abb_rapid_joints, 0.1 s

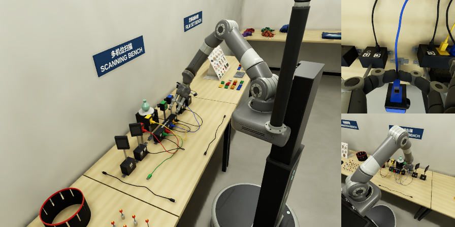R joints 21 47 17 101 -31 17 -94, 703 -73 137, 35 3 -94, -21 98 -5, 0, tips 0 -14 158, 30 112 167, 0 8 160, -30 113 166. Torso joints 876. Base. Camera -272 1027 956, 60 -60 -52, -74 -67 -8
MoveAbsJ [21.4,47.1,16.8,101.0,-31.1,17.2,-94.0], vmax, fine, tool0;
g_MoveTo 0.0;
Set_thumb [0.0,-14.5,157.8];
Set_index [30.3,112.2,166.6];
Set_middle [0.0,7.8,160.2];
Set_ring [-30.3,112.6,166.4];
Set_torso [876.2];
Set_base [0.0,0.0,0.0];

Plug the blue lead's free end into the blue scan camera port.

MoveAbsJ [22.8,48.1,18.5,99.6,-31.0,18.2,-95.2], vmax, fine, tool0;
Set_thumb [0.0,-12.0,156.5];
Set_index [30.3,112.1,166.7];
Set_middle [0.0,3.0,157.8];
Set_ring [-30.3,112.2,166.6];
Set_base [0.1,0.0,0.0];
